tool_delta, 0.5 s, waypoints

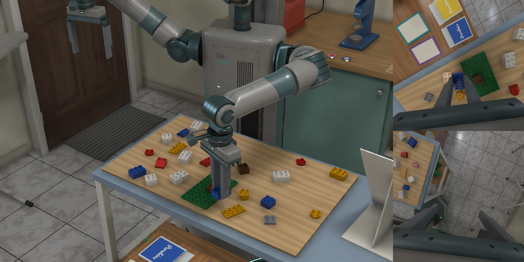R -392 739 1778, 0 100 0, -91 0 41, 128. L 41 942 1225, 1 100 0, -55 0 84, 30. Base. Camera 1009, -2 52 86, 100 3 0

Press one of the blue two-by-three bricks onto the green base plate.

R500500500500500500500 L521553504499501465488 B500500500
